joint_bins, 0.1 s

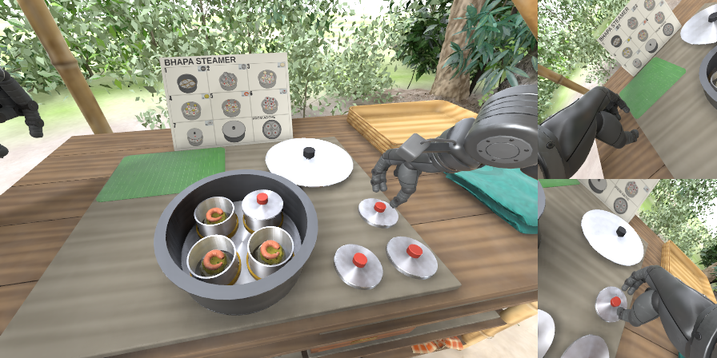R joints 111 58 -79 114 -104 78 -136, 528 -216 79, 0 0 -100, 97 22 0, 33, tips 14 23 125, 24 71 126, 6 71 125, -10 40 66, -21 39 59. L joints 153 74 -96 103 96 -97 30, 438 387 244, 0 0 -100, -100 0 0, 23, tips 15 -21 125, 15 -74 125, 6 -43 74, -10 -40 66, -21 -39 59. Torso joints 155. Base. Camera 190 7 383, 78 6 -63, 6 -100 -1

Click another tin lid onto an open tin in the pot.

124 129 126 130 123 124 130 87 128 128 128 128 128 128 128 128 128 128 128 128 128 128 128 128 128 128 128 128 128 128 61 128 128 128 128 128 128 128 128 128 128 128 128 128 128 128 128 128 128 128
